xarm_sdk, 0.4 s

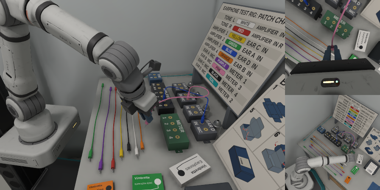R 584 -105 931, 23 31 -92, 80 -60 0, 10. Camera 640 -533 1281, -14 84 -53, 99 15 -1
arm.set_servo_cartesian([584.0, -104.7, 930.8, 179.7, -22.7, 53.2])
arm.set_gripper_position(79)

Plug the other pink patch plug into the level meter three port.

arm.set_servo_cartesian([624.7, -82.5, 928.9, 179.2, -38.2, 45.4])
arm.set_gripper_position(2)
